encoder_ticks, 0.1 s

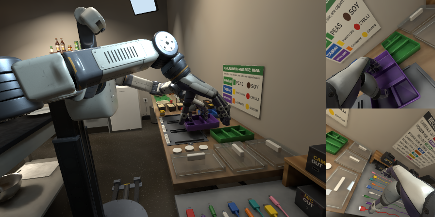R joints 63 97 -49 126 -104 71 -136, 440 -420 231, 0 0 -100, 98 -18 0, 96, tips 15 -12 123, 21 106 124, 4 106 125, -13 107 122, -28 104 102. L joints 65 20 -74 103 32 -92 74, 560 4 75, 1 0 -100, -100 -1 -1, 64, tips 15 -8 124, 21 -86 125, 4 -86 125, -12 -86 122, -28 -82 109. Torso joints 688. Base. Camera 288 -864 400, 9 96 -27, 99 -11 -7
2762,3147,1487,3482,861,2859,498,96,15,-12,123,21,106,124,4,106,125,-13,107,122,-28,104,102,2786,2274,1204,3219,2409,1003,2891,64,15,-8,124,21,-86,125,4,-86,125,-12,-86,122,-28,-82,109,688,0,0,2048

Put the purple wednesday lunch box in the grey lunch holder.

2763,3147,1488,3483,861,2859,498,96,15,-12,123,21,106,124,4,106,125,-13,107,122,-28,104,102,2760,2243,1188,3289,2382,936,2949,49,16,-30,122,21,-74,125,5,-79,125,-12,-83,122,-28,-82,109,688,0,0,2048
